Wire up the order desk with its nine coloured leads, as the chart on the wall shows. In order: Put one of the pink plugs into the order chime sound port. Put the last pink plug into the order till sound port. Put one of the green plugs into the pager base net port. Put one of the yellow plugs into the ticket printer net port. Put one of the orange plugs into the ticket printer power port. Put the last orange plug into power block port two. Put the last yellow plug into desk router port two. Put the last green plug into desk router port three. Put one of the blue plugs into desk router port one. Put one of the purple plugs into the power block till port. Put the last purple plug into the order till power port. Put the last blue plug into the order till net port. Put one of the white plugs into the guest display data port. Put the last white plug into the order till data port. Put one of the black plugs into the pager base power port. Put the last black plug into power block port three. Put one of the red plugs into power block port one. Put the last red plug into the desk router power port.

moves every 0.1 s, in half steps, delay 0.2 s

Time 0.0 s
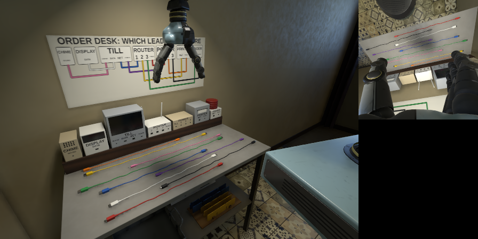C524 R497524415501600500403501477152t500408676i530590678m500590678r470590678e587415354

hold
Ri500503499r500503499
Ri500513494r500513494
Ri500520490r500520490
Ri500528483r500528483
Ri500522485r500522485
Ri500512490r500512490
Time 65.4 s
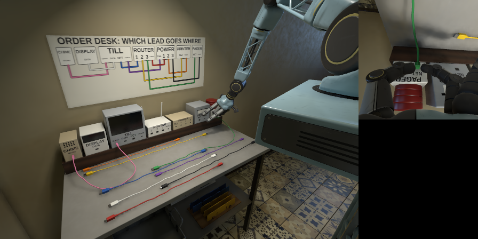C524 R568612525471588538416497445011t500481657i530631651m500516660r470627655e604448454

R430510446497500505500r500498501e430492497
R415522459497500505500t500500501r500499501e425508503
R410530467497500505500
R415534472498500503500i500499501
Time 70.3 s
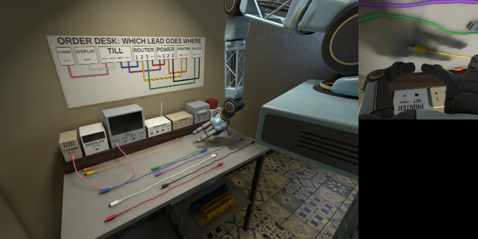C524 R548631486471587540410490458013t500481658i530625657m500517660r470625657e561456452

R499492497499538497500
R498492499499536497500e448492475
R499492497501536498500e448494475
R499494497501536498500e442496472
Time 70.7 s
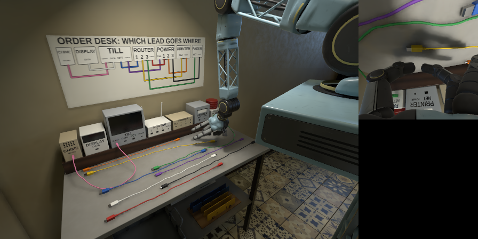C524 R549629485484587546402490484013t500481658i530625657m500517660r470625657e550454448

R498494496499538497500
R497494498499538497500
R498492499501536498500
R499494497499536497500e441500462
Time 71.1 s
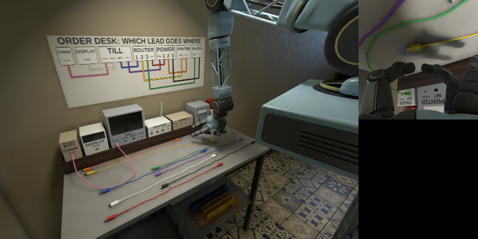C524 R549628485497587548401491511013t500481658i530625657m500517660r470625657e539453442

R500494496499536497500
R500492496499538497500
R499492497499538497500
R499492497499536497500
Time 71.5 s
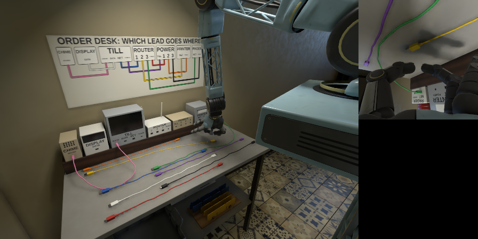C524 R549627484511588547407492537013t500481658i530625657m500517660r470625657e528452435

R502494497499536497500
R503492495499536497500
R500492496499534497500
R498492499499530497500
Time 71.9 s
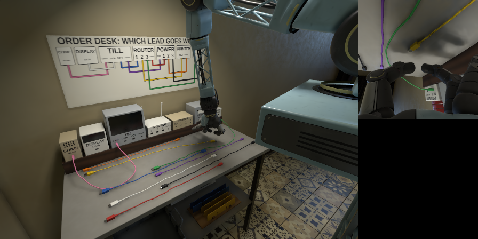C524 R550625483524588542421493561013t500481658i530625657m500517660r470625657e514454425

R499492502499524497500
R499492502501516498500
R499496502501508498500
hold
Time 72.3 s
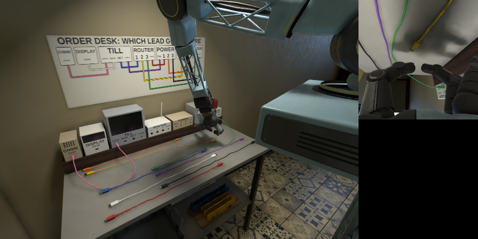C524 R550623483533588535436494577013t500481658i530625657m500517660r470625657e496463408

hold
hold
R498510496500510500500t500498500m500502500e470540469
R494518494500520500500t500497500m500503500e448578442
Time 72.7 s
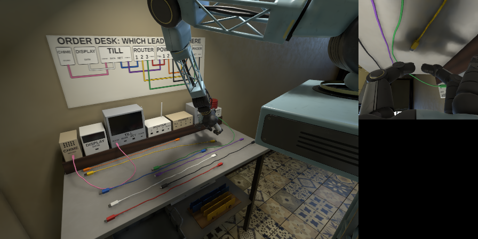C524 R550623483535587534439494579013t500481658i530625657m500517660r470625657e492467404

R488522493500528500500e443598430
R491520495500530500500e453598436
R495520497500532500500
R496520495500532500500
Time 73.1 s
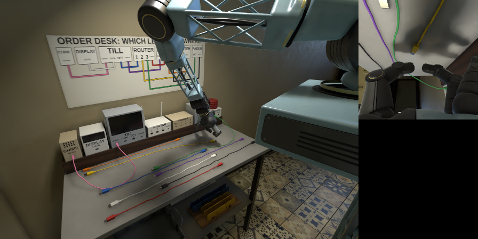C524 R549626482539587529450494586017t500479658i530625657m500519660r470625657e483480394

R494522494500532500500
R494524494500528500500
R496532495500520500500
R497536498500510500500
